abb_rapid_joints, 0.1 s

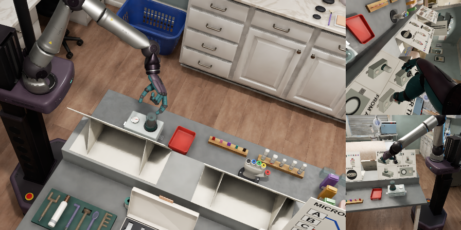R joints -46 34 -35 94 -36 52 34, 554 13 1181, -27 -64 -72, 96 -23 -16, 74, tips 15 3 124, 24 91 125, 6 92 125, -10 40 66, -22 40 59. Torso joints 830. Base. Camera 799 -988 2514, -8 59 -80, 96 27 10
MoveAbsJ [-45.5,33.8,-35.3,93.6,-36.1,52.0,33.5], vmax, fine, tool0;
g_MoveTo 73.7;
Set_thumb [15.1,2.5,124.4];
Set_index [23.8,91.0,125.5];
Set_middle [6.1,91.5,125.3];
Set_ring [-9.7,39.9,66.4];
Set_little [-21.6,39.5,59.4];
Set_torso [830.1];
Set_base [0.0,0.0,0.0];

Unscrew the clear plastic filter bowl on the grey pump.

MoveAbsJ [-47.2,36.2,-36.5,95.5,-29.3,47.1,51.8], vmax, fine, tool0;
g_MoveTo 74.0;
Set_thumb [15.2,2.2,124.4];
Set_index [23.7,91.0,125.4];
Set_middle [6.8,91.7,125.3];
Set_ring [-9.7,40.0,66.2];
Set_little [-21.4,39.5,59.4];
Set_base [-0.1,0.1,0.0];
